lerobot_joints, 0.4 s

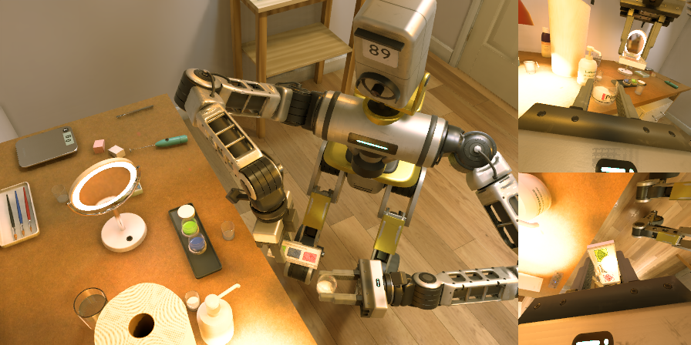R joints 127 35 -111 95 -51 80 -43, 435 -103 927, -3 24 -97, -99 -11 0, 41. L joints 52 48 -65 114 131 -12 115, 454 -1 868, 34 -94 0, -94 -34 0, 39. Torso joints 222. Base. Camera 902 39 1706, -61 -26 -75, -39 92 0
{"right_j1.pos": 126.6, "right_j2.pos": 34.7, "right_j3.pos": -110.7, "right_j4.pos": 94.7, "right_j5.pos": -51.2, "right_j6.pos": 79.5, "right_j7.pos": -42.6, "right_grip.pos": 37, "left_j1.pos": 51.8, "left_j2.pos": 48.5, "left_j3.pos": -65.3, "left_j4.pos": 114.4, "left_j5.pos": 131.4, "left_j6.pos": -11.8, "left_j7.pos": 114.7, "left_grip.pos": 36, "t1.pos": 221.8, "forward.pos": 0.0, "left.pos": 0.0, "turn_left.pos": 0.0}

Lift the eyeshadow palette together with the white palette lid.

{"right_j1.pos": 122.9, "right_j2.pos": 21.9, "right_j3.pos": -105.4, "right_j4.pos": 74.0, "right_j5.pos": -48.5, "right_j6.pos": 89.3, "right_j7.pos": -58.8, "right_grip.pos": 29, "left_j1.pos": 51.9, "left_j2.pos": 48.5, "left_j3.pos": -65.3, "left_j4.pos": 114.4, "left_j5.pos": 131.4, "left_j6.pos": -11.8, "left_j7.pos": 114.8, "left_grip.pos": 1, "t1.pos": 221.9, "forward.pos": -0.3, "left.pos": 0.0, "turn_left.pos": 0.0}
